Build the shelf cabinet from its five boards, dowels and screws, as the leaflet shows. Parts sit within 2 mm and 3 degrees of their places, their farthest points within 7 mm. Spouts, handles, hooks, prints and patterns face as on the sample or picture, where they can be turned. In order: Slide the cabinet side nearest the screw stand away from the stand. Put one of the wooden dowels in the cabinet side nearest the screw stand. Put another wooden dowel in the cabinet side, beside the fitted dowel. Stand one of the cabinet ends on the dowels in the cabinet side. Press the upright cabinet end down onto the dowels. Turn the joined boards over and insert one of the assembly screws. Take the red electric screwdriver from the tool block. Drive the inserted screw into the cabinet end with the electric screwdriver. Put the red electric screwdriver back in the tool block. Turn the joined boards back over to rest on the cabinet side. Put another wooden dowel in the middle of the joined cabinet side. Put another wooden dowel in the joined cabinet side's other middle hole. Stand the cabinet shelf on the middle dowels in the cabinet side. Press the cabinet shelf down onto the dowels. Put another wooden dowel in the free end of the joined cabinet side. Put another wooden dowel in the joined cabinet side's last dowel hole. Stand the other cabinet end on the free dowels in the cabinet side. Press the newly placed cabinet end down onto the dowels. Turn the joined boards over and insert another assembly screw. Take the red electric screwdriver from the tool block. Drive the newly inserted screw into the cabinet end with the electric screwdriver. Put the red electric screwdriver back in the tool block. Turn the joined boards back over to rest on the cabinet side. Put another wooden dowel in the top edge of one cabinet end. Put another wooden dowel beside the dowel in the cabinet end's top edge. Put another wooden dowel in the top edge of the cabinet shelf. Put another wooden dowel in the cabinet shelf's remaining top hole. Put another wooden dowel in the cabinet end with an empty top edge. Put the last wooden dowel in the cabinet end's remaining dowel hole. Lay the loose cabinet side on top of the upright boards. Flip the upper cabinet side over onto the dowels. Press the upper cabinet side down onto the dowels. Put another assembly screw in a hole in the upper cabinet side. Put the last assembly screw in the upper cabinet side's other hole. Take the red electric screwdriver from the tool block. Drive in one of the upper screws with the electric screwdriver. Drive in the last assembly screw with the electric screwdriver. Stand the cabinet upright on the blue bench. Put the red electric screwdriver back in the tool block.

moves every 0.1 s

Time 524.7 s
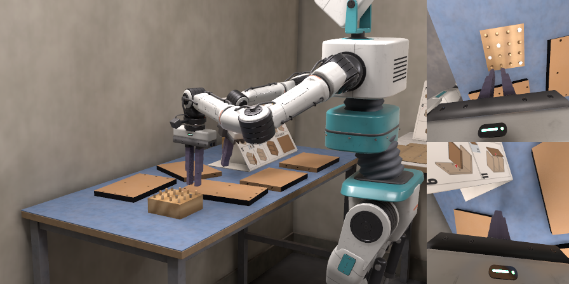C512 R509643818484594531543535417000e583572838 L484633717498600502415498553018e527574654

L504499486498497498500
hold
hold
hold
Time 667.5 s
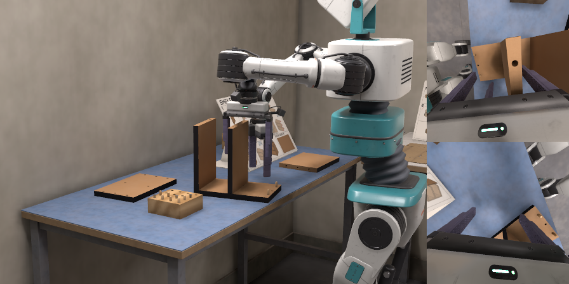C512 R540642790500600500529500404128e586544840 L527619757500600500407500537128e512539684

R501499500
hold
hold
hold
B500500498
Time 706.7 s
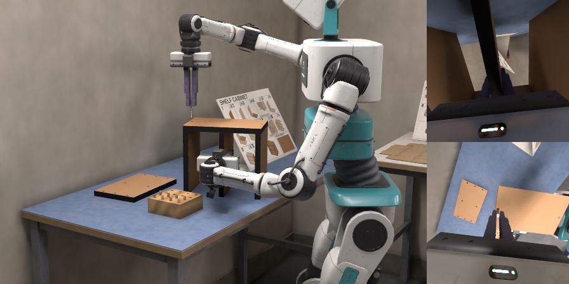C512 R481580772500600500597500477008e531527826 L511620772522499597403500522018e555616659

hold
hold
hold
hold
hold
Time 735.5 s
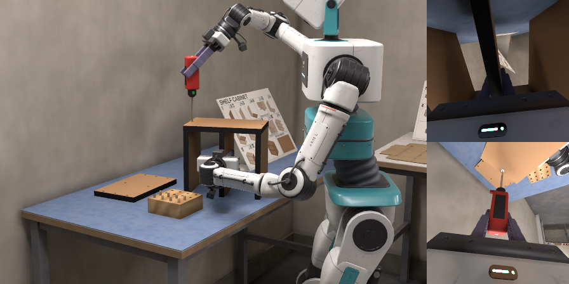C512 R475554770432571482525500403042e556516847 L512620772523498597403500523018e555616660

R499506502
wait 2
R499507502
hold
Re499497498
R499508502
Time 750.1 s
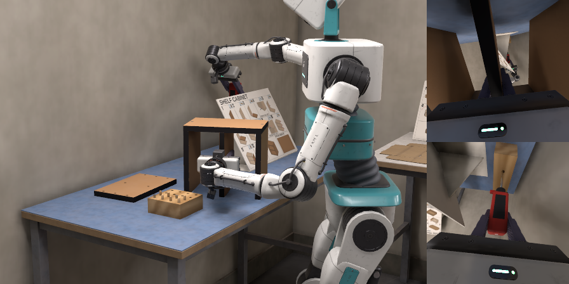C512 R527594936540571559418499557042e564540858 L512620772522498597403500522018e555616660

hold
R499501502
R500495502e503493500
R500489501
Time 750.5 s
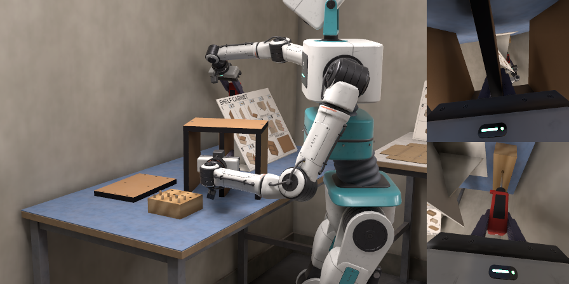C512 R526594936539571558418499557042e564539858 L512620772522497597403500523018e555616659

R500485499
R500490499
R500496500
hold
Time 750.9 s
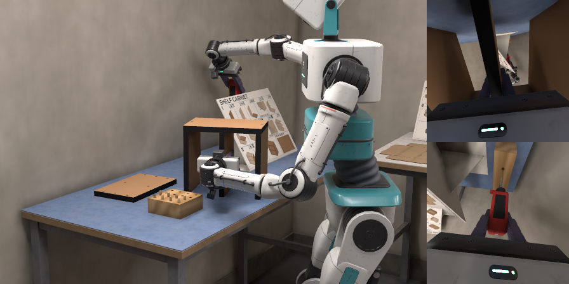C512 R527590936539571558418499557042e565537858 L512620772523498597403500523018e555616660

hold
R499503500
R498507500
R497509499
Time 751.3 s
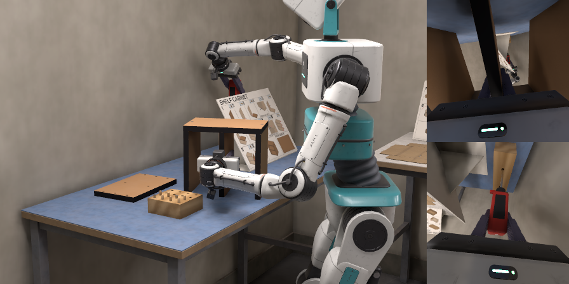C512 R526591936539571558418499557042e564538858 L512620772523497597403500523018e555616660

R497509499
R499509500
R500509500
R500507500
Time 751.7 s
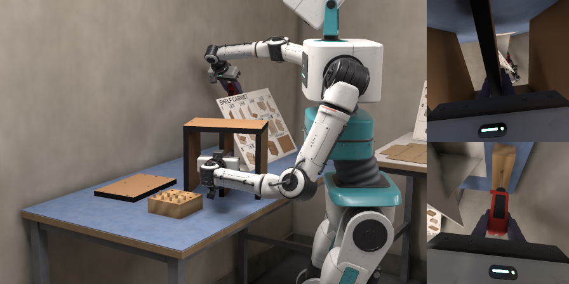C512 R526594936539571558418498557042e563539857 L512620772523497597403500523018e555616660

hold
hold
R501508501
hold
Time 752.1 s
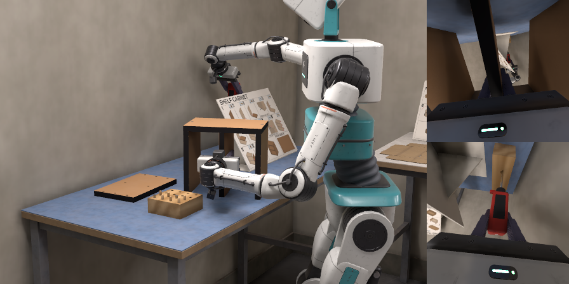C512 R525594935539571559418498557042e563539857 L512620772523498597403500523018e555616660

hold
hold
hold
hold
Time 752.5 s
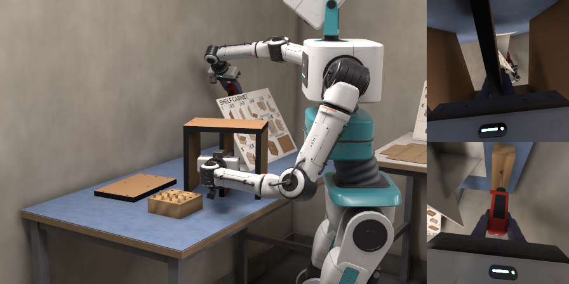C512 R525594936539571559418498557042e563539857 L512620772522498597403500522018e555616660

hold
hold
R501507501
R501501501
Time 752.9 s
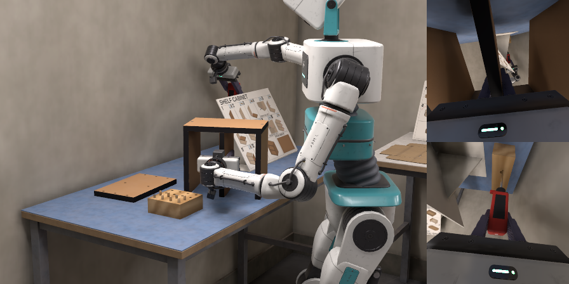C512 R525594935539570559418498557042e563539857 L512620772522497597403500522018e555616660

R501495501
R501488501499500500500
R500485500
R500490500
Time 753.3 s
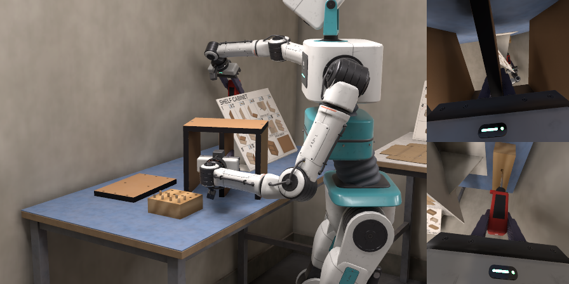C512 R526590936539572558418499557042e563538857 L512620772523497597403500523018e555616660

R500497500
hold
hold
R501503499
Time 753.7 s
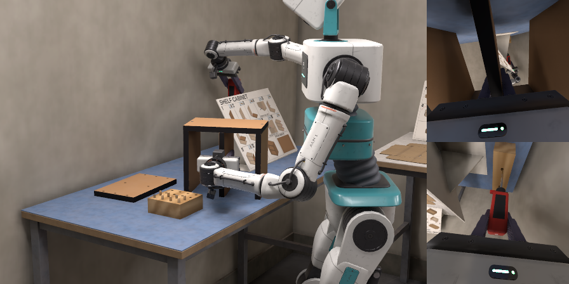C512 R526590936539571558418499557042e563538857 L512620772523498597403500523018e555616660

R502507498
R502509498
R501509498
R500509498
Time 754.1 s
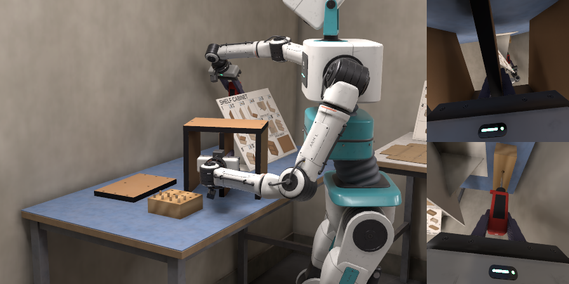C512 R526593935539571558418499557042e564539858 L512620772523498597403500523018e555616660

R500509499
R500507500
hold
hold
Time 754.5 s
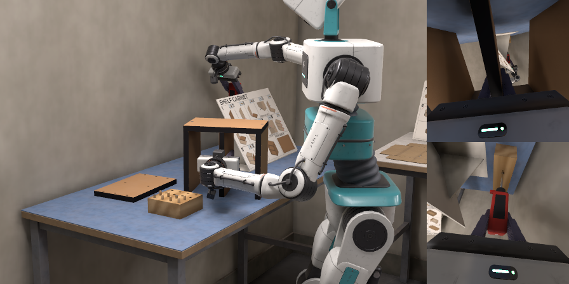C512 R526594935539571559418499557042e564539858 L512620772523498597403500523018e555616660

hold
hold
hold
hold
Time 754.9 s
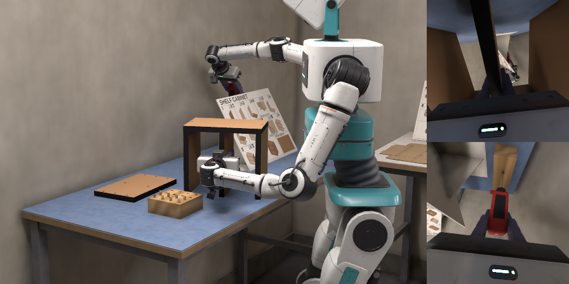C512 R526594935540571559418499557042e564539858 L512620772523498597403500523018e555616660

R500508501499500500500
hold
hold
hold
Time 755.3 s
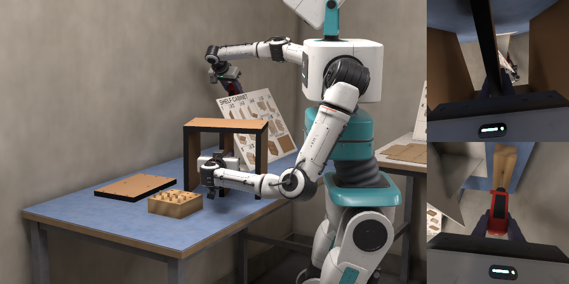C512 R526594935540571559418498557042e564540858 L512620772523498597403500523018e555616660

R501501501
R501495501
R501488501
R500485500
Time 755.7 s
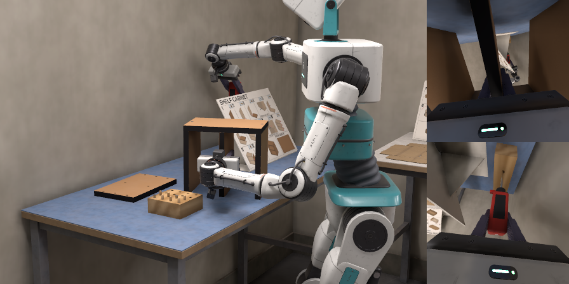C512 R527592935540571558418499557042e565539858 L512620772523498597403500523018e555616659

R499490500
hold
hold
hold
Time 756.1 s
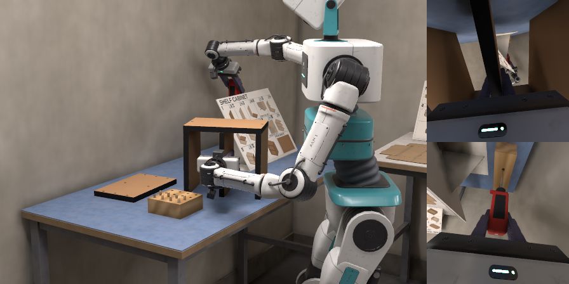C512 R526590935540571558418499557042e564538858 L512620772523498597403500523018e555616660

R501503502
R502507504
R502508504
R501508504
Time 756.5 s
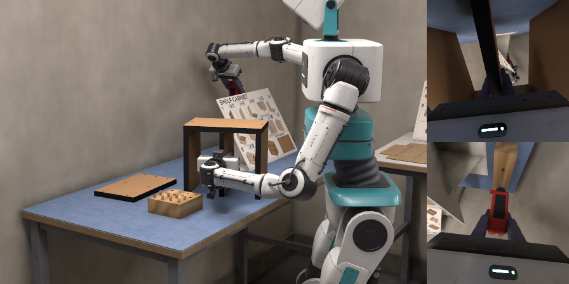C512 R527593937540571558418499557042e564539858 L512620772523498597403500523018e555616660

R501509502
R500510501
R500506500
hold
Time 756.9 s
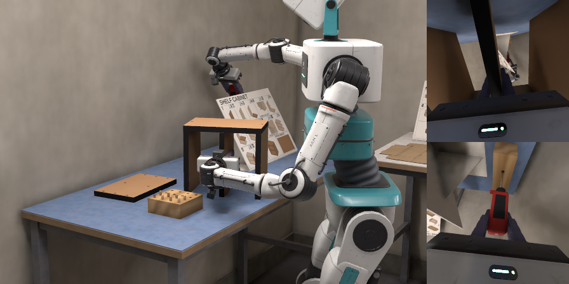C512 R527596937540571558418499557042e564541858 L512620772523498597403500523018e555616660

hold
hold
R500509500e498500499 L500490501496500498500
R500519500e496504499 L500478501495500494500
R500523500e496509499 L499459500494500480500
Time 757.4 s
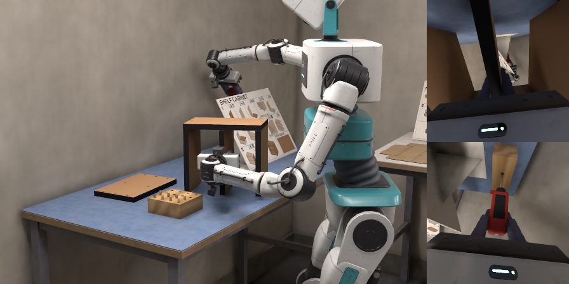C512 R527599937540571558418499557042e563541858 L512619772523501597403502522018e554616657

R500522499e496509498 L500446499495500467500
R501519499e497508499 L500452500494500460500
R501514499500500500524e498505499 L501469500493501457500e492494495
R501507499 L501482499493500457500e490493493
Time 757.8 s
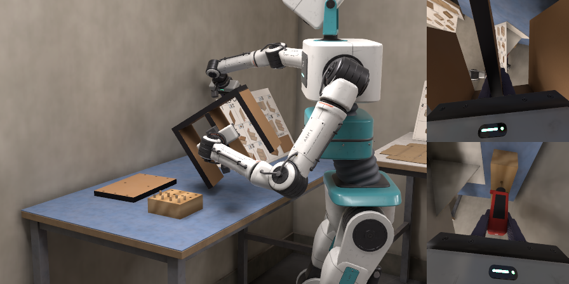C512 R527610937540571558418499557042e561545857 L511602772523502597423562517018e548611653

L500490499492500458500e490491490
L500496499491500458500e492492493
R499498499 L501497500491500458500e494494494
R496492493 L501498500492500458500
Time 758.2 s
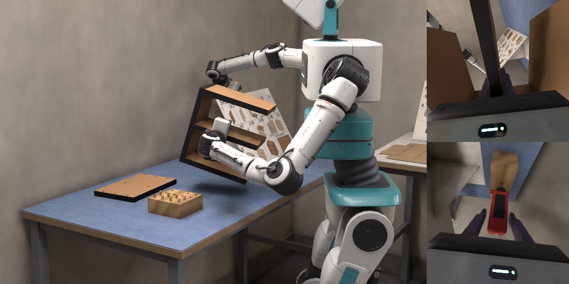C512 R527610937540571558418499557066e561545857 L511601772523502597481598503018e544608649

R491484486 L500498499492500458500e494494494
R487474479 L501499499491500458500
R484469474 L501499499491500458500e493492493
R486473477 L501499500491500458500
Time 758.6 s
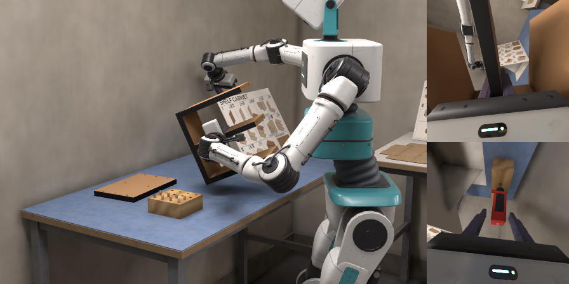C512 R521600929539571558418499557066e562540857 L512602772523501597547587488018e541605646

R491481484 L500502500491499458500
R496491492 L501510500491500458500e496496497
L501519499492500458500e498499500
L500529499492500462500e502503504
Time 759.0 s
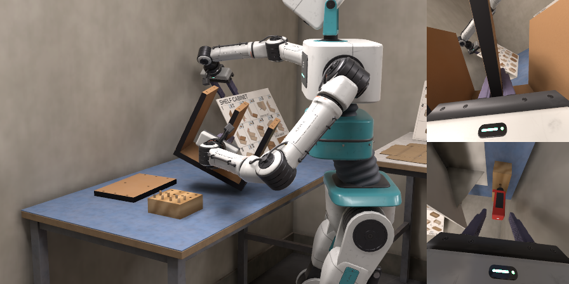C512 R518595924540571558418499557066e561538856 L511608772523500597591536478018e539603645

L501534500493500468500e504506508
R501499500 L502529501496500480500e503505508
L501518500498499491500
L500509500499499497500
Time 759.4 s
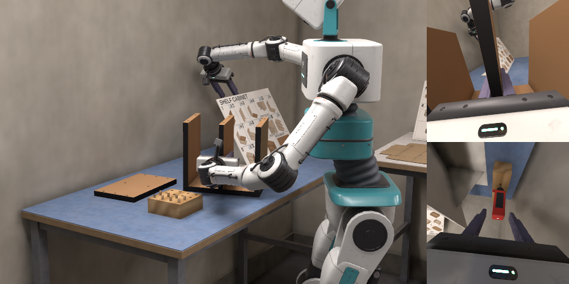C512 R518595924540571558418499557066e561538856 L511621772523500597597502477018e541605648

L501509500500500499538
hold
hold
hold
